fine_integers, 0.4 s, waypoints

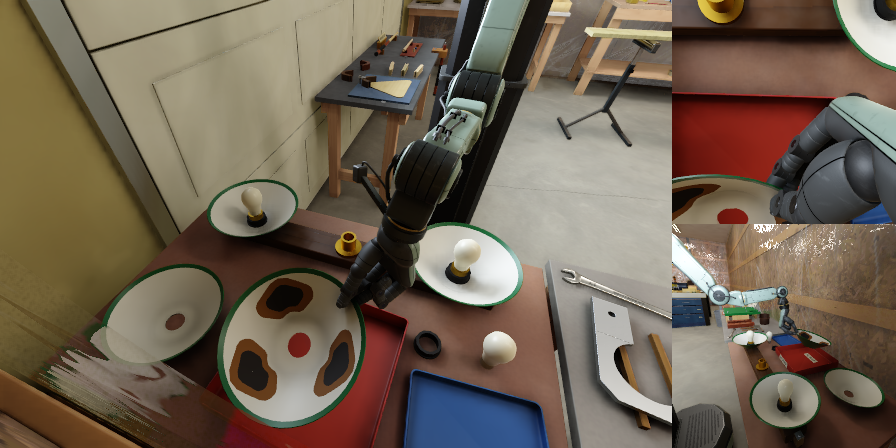R 733 -193 997, 59 -52 -62, -47 40 -79, 0, tips 15 46 148, 28 61 149, 11 64 149, -13 52 68. Base. Camera 1023 -114 1460, -69 -23 -69, -32 95 -1
73281,-19317,99658,-10562,23085,-11273,0,1529,4636,14807,2794,6112,14910,1146,6410,14891,-1333,5177,6779,0,0,0

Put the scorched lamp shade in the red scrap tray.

73281,-19317,96158,-10538,23067,-11311,42,2029,8336,13006,2624,4660,14241,582,4615,13909,-1332,5185,6782,11,0,8
